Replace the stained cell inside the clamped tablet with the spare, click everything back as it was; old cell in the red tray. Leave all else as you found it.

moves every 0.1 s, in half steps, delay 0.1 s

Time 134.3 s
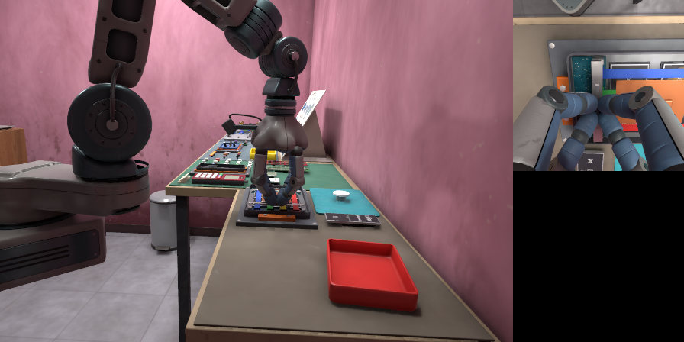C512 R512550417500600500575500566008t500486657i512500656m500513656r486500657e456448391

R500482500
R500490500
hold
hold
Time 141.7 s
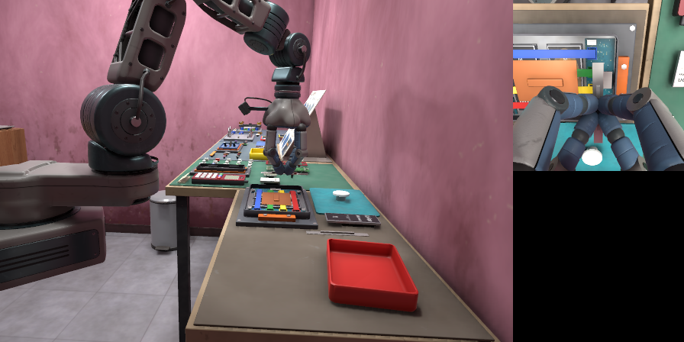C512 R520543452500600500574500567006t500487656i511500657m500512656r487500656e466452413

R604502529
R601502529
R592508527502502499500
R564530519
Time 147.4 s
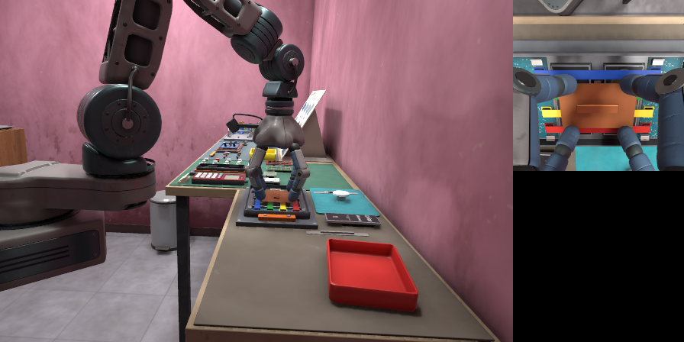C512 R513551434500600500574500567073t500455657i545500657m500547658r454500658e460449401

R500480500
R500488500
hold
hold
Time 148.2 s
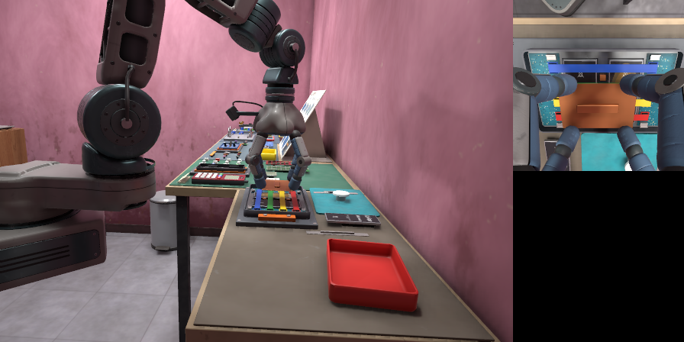C512 R513544431501600500574499567073t500455657i545500657m500547658r454500658e456448398

R495500396
R492500393
R492500393
R494500392498502501500
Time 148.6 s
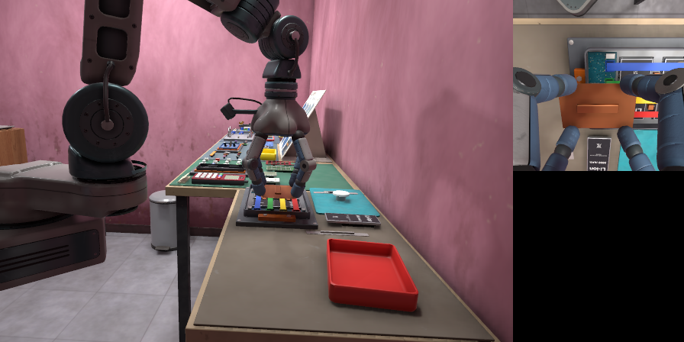C512 R512543410501600500574499567073t500455657i545500657m500547658r454500658e450447386

R494500392
R492500393
R492500393
R494500392
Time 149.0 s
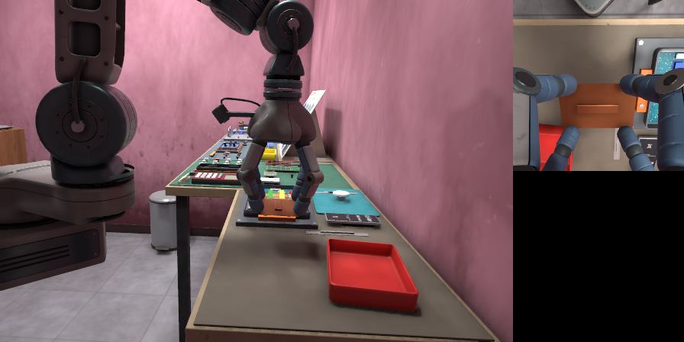C512 R511543387500600500575500567073t500455657i545500657m500547658r454500658e446447377

R495500393
R494500395
R493504400
R494514413
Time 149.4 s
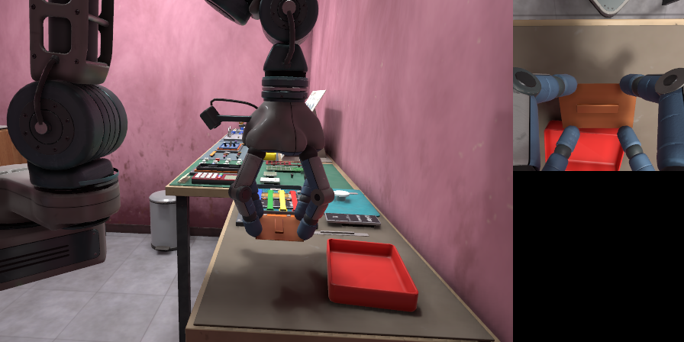C512 R509543364500600500575500567073t500455657i545500657m500547658r454500658e444447370

R497536444
R499554477
R500556497
R500546500
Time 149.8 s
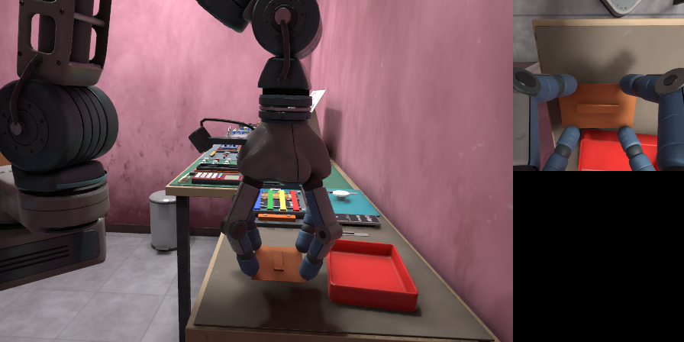C512 R509550351500600500575500567073t500455657i545500657m500547658r454500658e448448365

R500528500
R500512500
R498504501
R498502501t500517496m500474492
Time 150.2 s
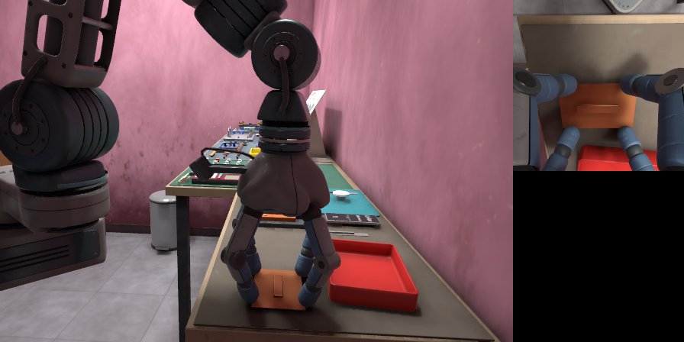C512 R509557351500600500575500567073t500455657i545500657m500547658r454500658e452449364

Rt500511498i482500495m500481495r519500495
Rt500499500i498500499m500496499r503500499
Rt500491501i509500500m500507500r493500500
Rt500490500i511500500m500509500r491500500
Rt500490500i511500500m500510500r490500500
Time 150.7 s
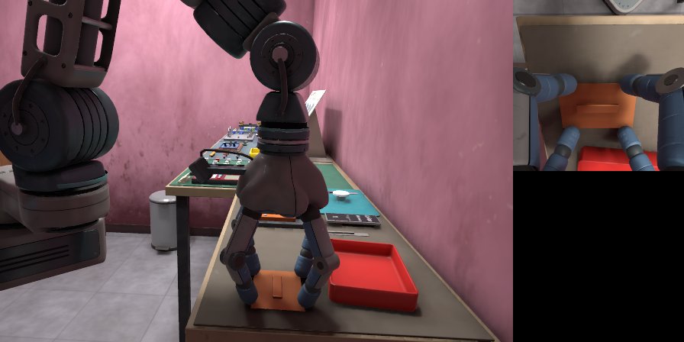C512 R509557351500600500575500567075t500453657i546500657m500547657r453500657e452449364

Rt500495500i505500500m500506500r495500500
Rt500499500i501500500m500502500
Rt500501500
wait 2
R500476500
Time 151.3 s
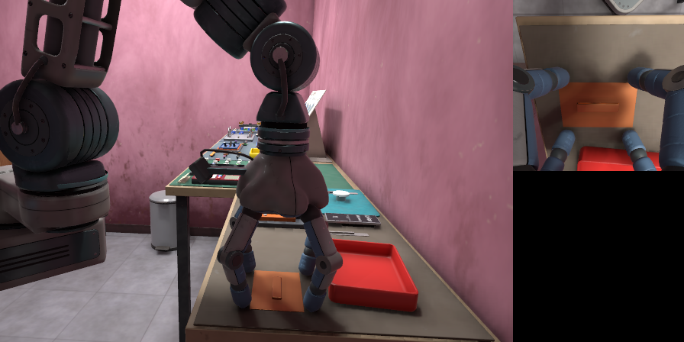C512 R509557351500600500575500567092t500444657i555500657m500556657r445500657e452449364

R500452503
R499438511500492500500
R500438521500482500500t500506500i494500500m500494500r506500500
R498456541501474502500t500512500i488500500m500488500r512500500
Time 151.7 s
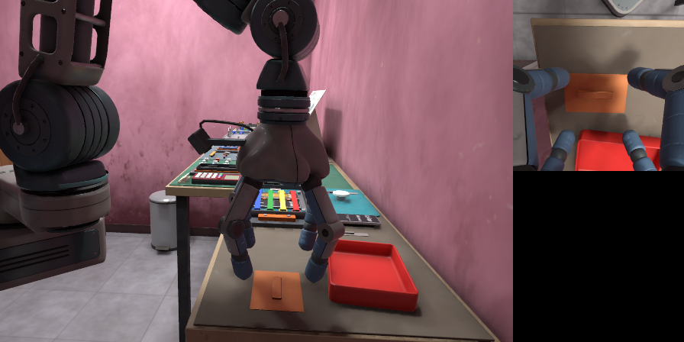C512 R509547352500600500572500570092t500445657i555500657m500555657r445500658e447448366

R496480559501468502500t500512500i488500500m500488500r512500500e482498510
R495496565500466500500t500512500i488500500m500488500r512500500
R495500562500464500500t500512500i488500500m500488500r512500500
R495500565500462500500t500512500i488500500m500488500r512500500
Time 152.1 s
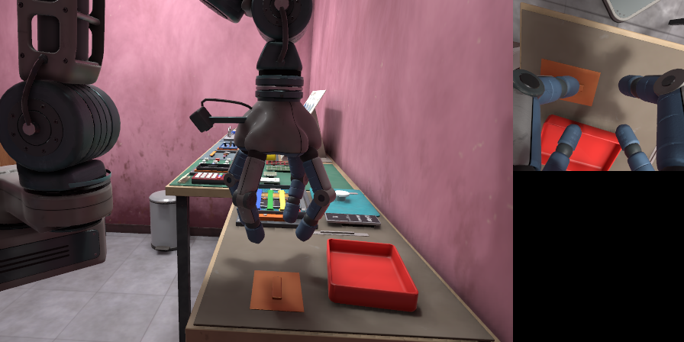C512 R508543364500600500554500584063t500460657i542500657m500542658r458500658e442447368

R495500565501462502500t500512500i488500500m500488500r512500500
R495500562501464502500t500512500i488500500m500488500r513500500
R495500562500464500500t500507500i488500500m500488500r512500500
R497500564500462500500t500505500i495500500m500495500r506500500
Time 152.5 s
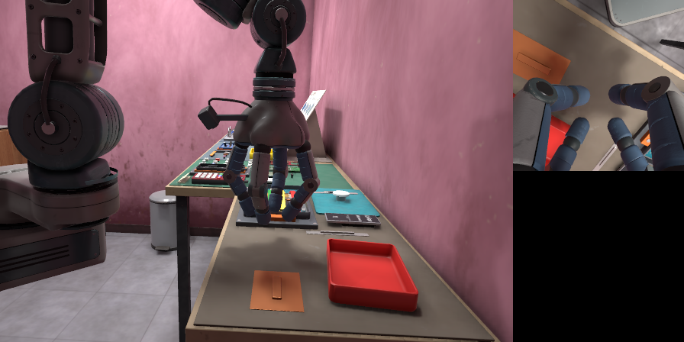C512 R506543378500600500528500596033t500475658i527500658m500527658r473500658e442447371

R497500564500462500500t500503500i495500500m500495500r504500500
R495500562501464502500t500504499i496500498m500495498r505500498
R494500563503464500500t500501500i499500500m500499500r501500500
R497500564502462499500i499500500m500499500r501500500
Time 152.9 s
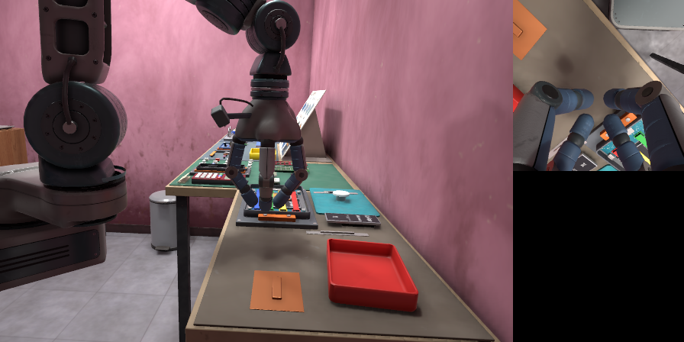C512 R505543391500600500501500600022t500480657i521500657m500520657r480500657e442447375

R495500562500462500500
R495500562500464500500
R495500562500464500500
R497500564500462500500
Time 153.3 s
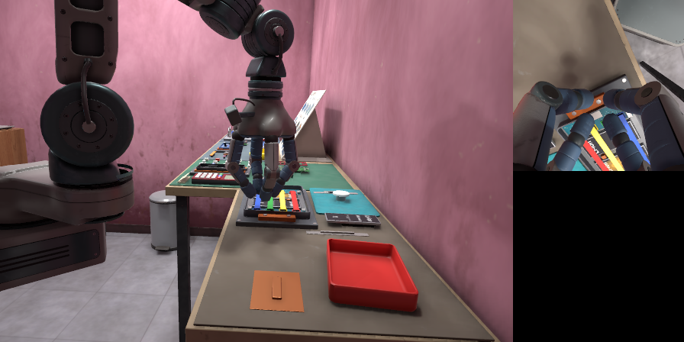C512 R504543405500600500473500596022t500479657i521500657m500521657r480500657e444447378

R497500564501462502500
R495500562501464502500
R494502561502464499500
R497514558502466499500
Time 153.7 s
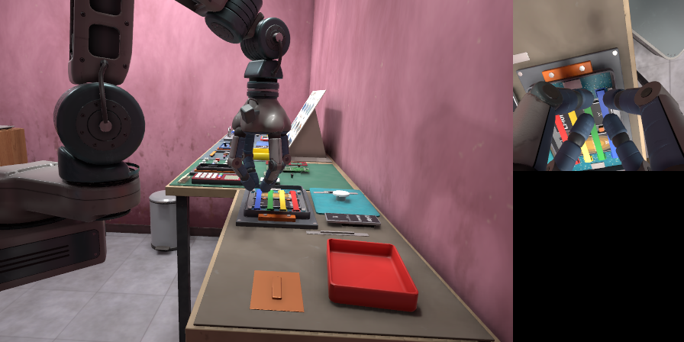C512 R503543419500600500447500585022t500479657i520500657m500520657r480500657e448447383

R498530549500472500500
R498540531500484500500
R498542510500492500500
R499532498
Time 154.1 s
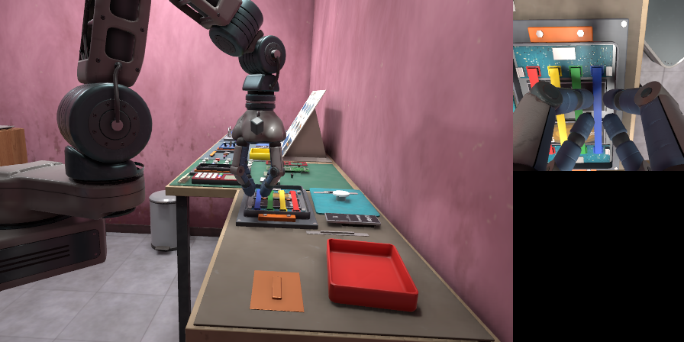C512 R503550427500600499433500575022t500479657i520500657m500520657r480500657e453448390

R502520499
R498512501
Ri502500501m500502501r499500500
R497510500m500503501
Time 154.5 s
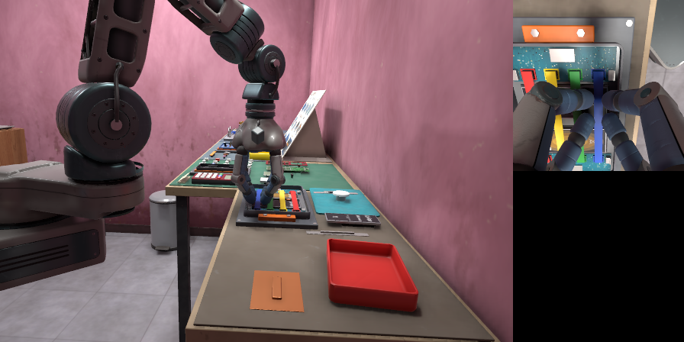C512 R503553427500600500433500574020t500480657i519500657m500519657r480500657e455448391

Rt500504500i498500501m500497501r504500500
Ri497500501
Ri496500501m500496501
Rt500504500i496500500m500496500r504500500
Rt500504500i496500500m500496500r504500500
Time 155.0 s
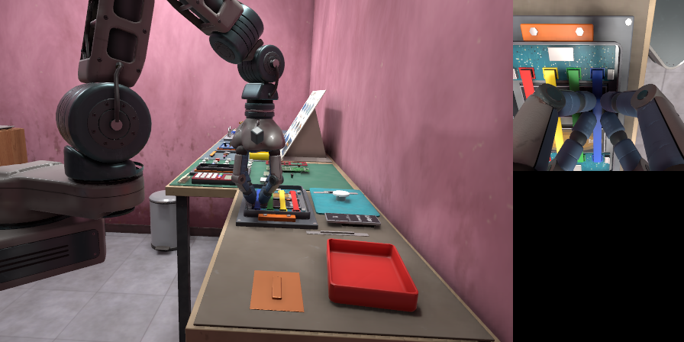C512 R503553428500600500433500574014t500483657i516500657m500516657r483500657e455448391

Rt500504500i496500500m500496500r499500500
Rt500498500i496500500m500496500
Ri501500500m500496500
Rt500503499i497500498m500497498r504500498
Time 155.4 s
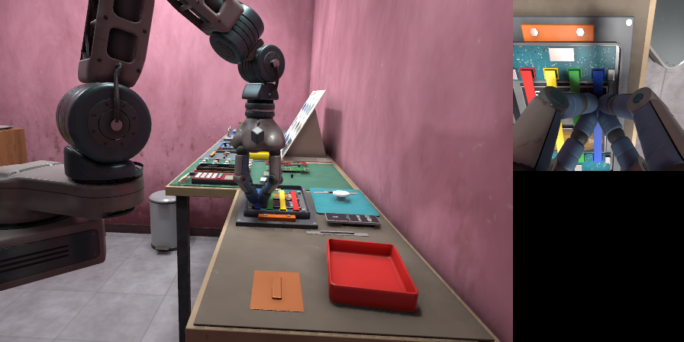C512 R503553428500600500433500574007t500486657i512500657m500512657r484500657e455448391

Rt500507497i492500495m500492495r511500495
Rt500511495i486500492m500487492r516500492
hold
R497506497r514500493
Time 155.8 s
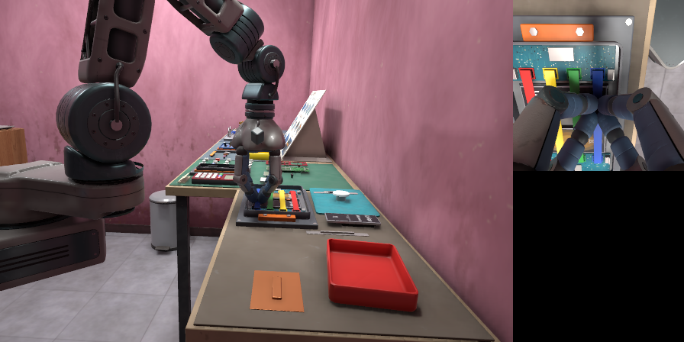C512 R503553428500600500433500574004t500487656i511500656m500510656r487500656e455448391

R499498498
R499488498
R499482498
R500480497
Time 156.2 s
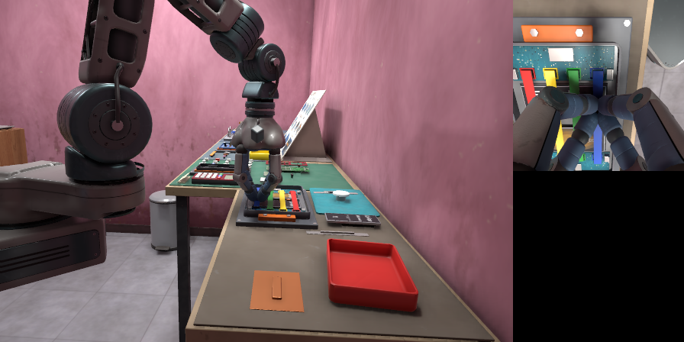C512 R503551427500600500433500574004t500487656i511500656m500510656r487500656e454448391

R502480499
R500482500
R500488500
R500496500
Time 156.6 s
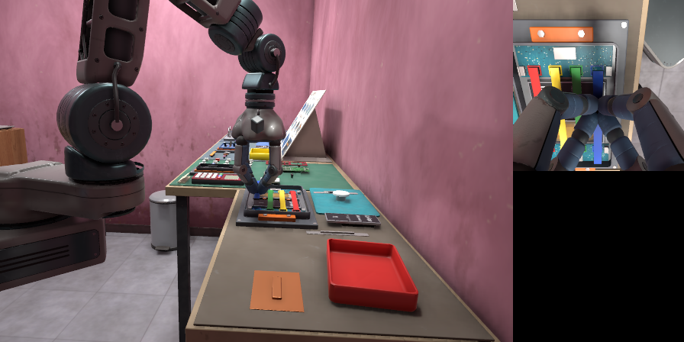C512 R503548427500600500433500574004t500487656i511500656m500510656r487500656e452448389

hold
hold
R498484489
R492468470
R485474436
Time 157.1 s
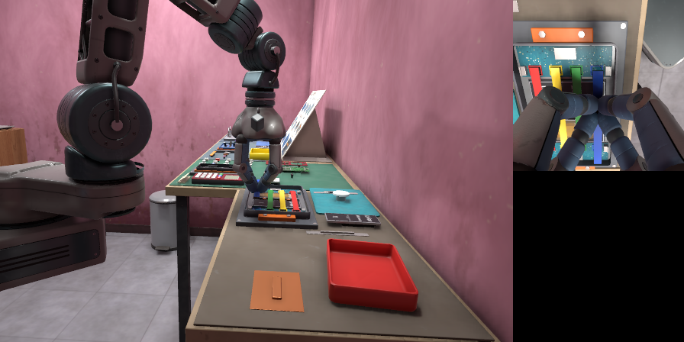C512 R503546426500600500433500574004t500487656i511500656m500510656r487500656e451448388

R480492409
R476500396
R475500392
R475500392
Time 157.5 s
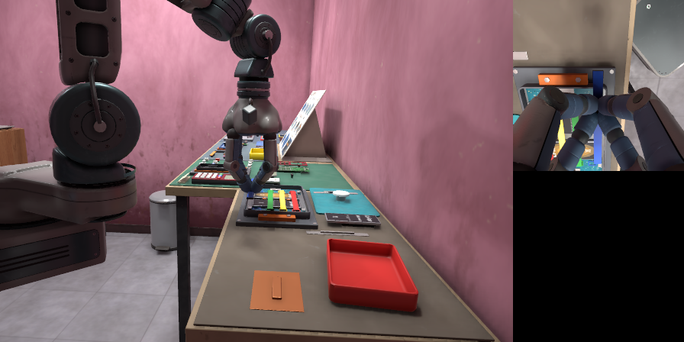C512 R499543409500600500433500574004t500487656i511500656m500510656r487500656e442447377

R475500392e453500451
R478504398
R478510408
R486532441
